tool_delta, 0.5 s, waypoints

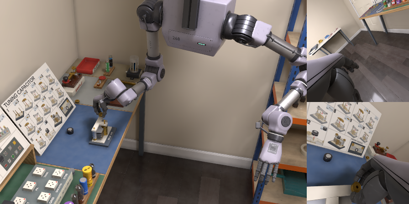R -224 1053 1449, 0 100 0, -70 0 71, 22, tips 14 28 124, 22 65 125, 5 65 124, -12 42 56, -28 40 51. L 486 1031 1057, 0 100 0, 43 0 90, 96, tips 15 12 123, 26 -105 124, 5 -106 125, -16 -106 122, -40 -102 103. Base. Camera 1158, 2 56 83, 100 -4 0

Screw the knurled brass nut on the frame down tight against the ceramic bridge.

R500500500500499419504t500498500i500501499m500502500r500500500l500499501 L500501500 B500500500
